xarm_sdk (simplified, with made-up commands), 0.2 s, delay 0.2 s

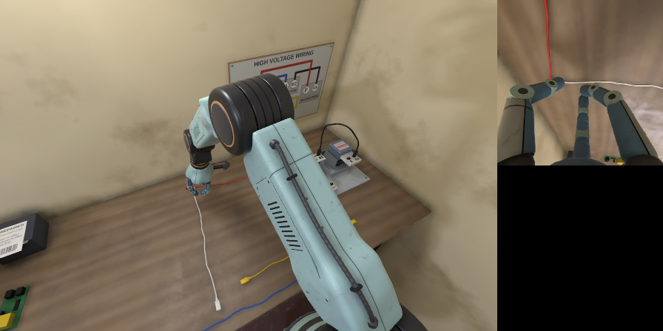R 584 18 76, 13 8 -99, -71 71 -3, 26, tips 0 -36 146, 7 4 147, -13 14 153. Base. Head -33 45. Camera 39 165 742, 59 -39 -71, -55 -83 0
arm.set_servo_cartesian([583.6, 17.8, 76.5, -178.0, 8.5, -134.6])
arm.set_gripper_position(155)
arm.move_thumb(0.0, -35.5, 146.5)
arm.move_index(7.0, 4.3, 146.5)
arm.move_middle(-12.6, 14.4, 153.4)
base.move(0.0, 0.0, 0.0)
head.move(-33.5, 45.2)

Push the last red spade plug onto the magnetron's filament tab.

arm.set_servo_cartesian([591.4, 20.5, 68.9, -177.3, 4.3, -117.6])
arm.set_gripper_position(153)
arm.move_thumb(0.0, -35.1, 145.8)
arm.move_index(6.7, 4.2, 146.4)
arm.move_middle(-12.6, 14.2, 153.2)
base.move(0.0, -0.1, 0.0)
head.move(-33.4, 45.2)
